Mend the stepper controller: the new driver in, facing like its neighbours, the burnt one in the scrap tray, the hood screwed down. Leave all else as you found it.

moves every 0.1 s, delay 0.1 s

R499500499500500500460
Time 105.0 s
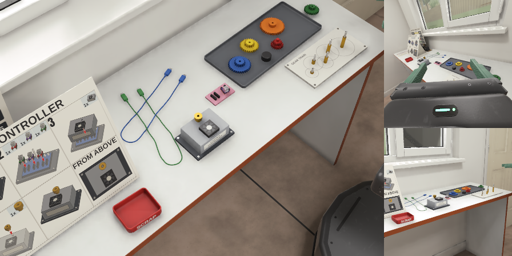C553 R624752538401507508509507599110e668668484

R492501496497497498460
R480503491493492495460
R467506484489487491500
R457508479486484487500
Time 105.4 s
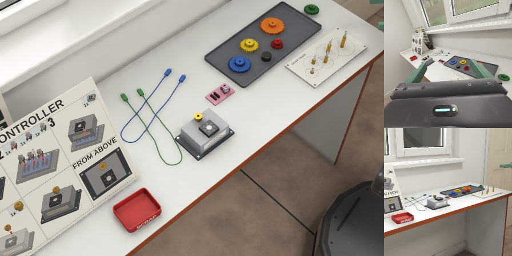C553 R618753536401512499501514599101e667668484

R452508477485483484460
R451508477486484482469
R451509476488485482500
R451509476490486482500
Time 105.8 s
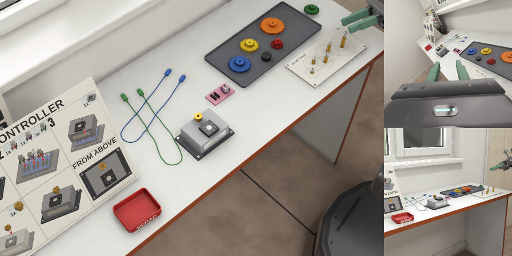C553 R597756526410532471484537591039e659667481

R451508477491489482500
R451508477493491481500
R451509476495492482500
R451509476497493482500
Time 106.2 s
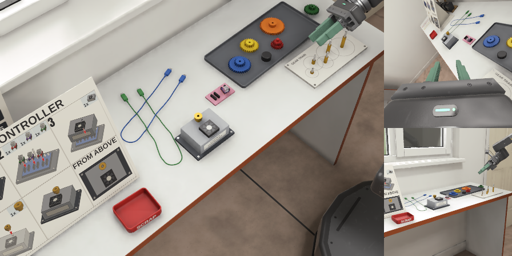C553 R576760516428550452482553583039e650667481

R451509477502490482500
R451508477508485481500
R451508477513482481500
R451508476515483481500
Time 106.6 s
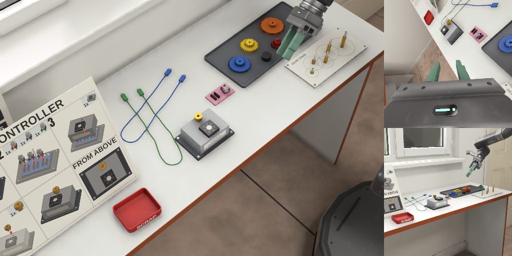C553 R554764506455571445482553583039e637670481

R451509476517487483500
R452509476519490485500
R452509477520492486500
R452510477522495488500
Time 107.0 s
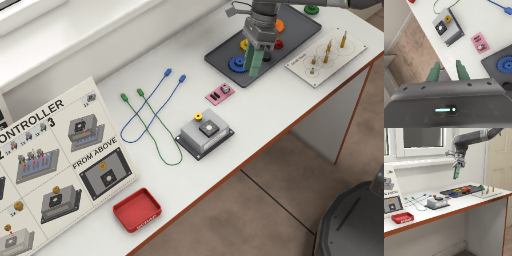C553 R533768496486591461476535591039e618676477

R453514477521498491500
R455518478517500494500
R457524480513501496500
R459528481511503498500
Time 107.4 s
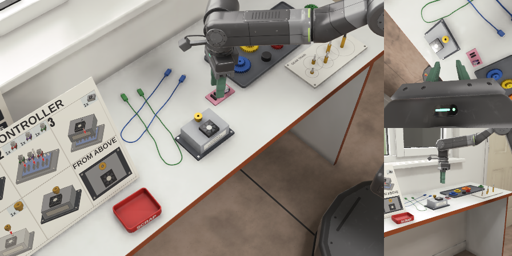C553 R512775486499599488477511597039e599686468

R466527484508503500500
R475522488505503501500
R485513494503502501500
hold
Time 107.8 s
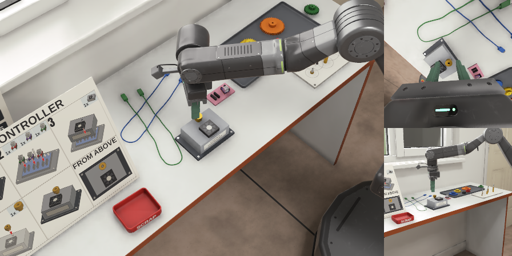C553 R498786479501600499481501598039e585697461

R501500500
hold
hold
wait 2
R502498501
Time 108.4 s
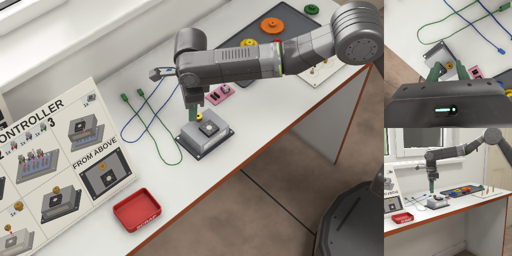C553 R497787479500600500481500598039e584699461

hold
hold
hold
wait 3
R510509503
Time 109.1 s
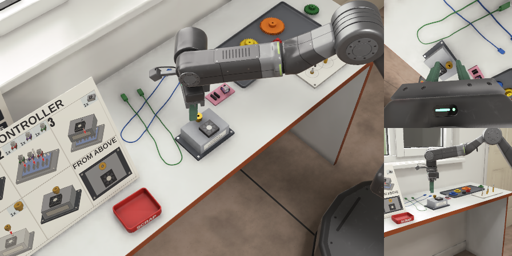C553 R498786479500600500481500598039e584699461

R518518505
R514519504
R505514501
R501508499
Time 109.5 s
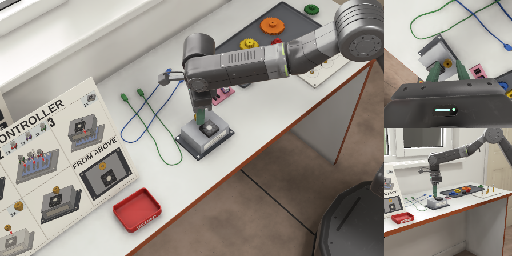C553 R502793480500600500481500598039e585697462

hold
R502500500500500500461
hold
hold
R501500500
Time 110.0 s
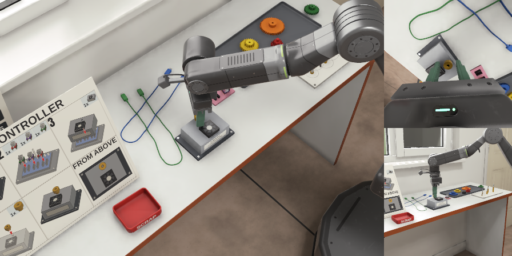C553 R502795480500600500481500598039e585698462

hold
hold
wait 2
R501500500500477500500
R501500500500454500500
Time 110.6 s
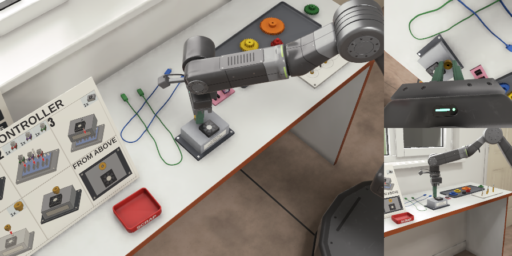C553 R502795480500600500481500598021e585698462

R501500500500444500500
R501500500500443500500
R501500500500443500500
R501500500500444500500
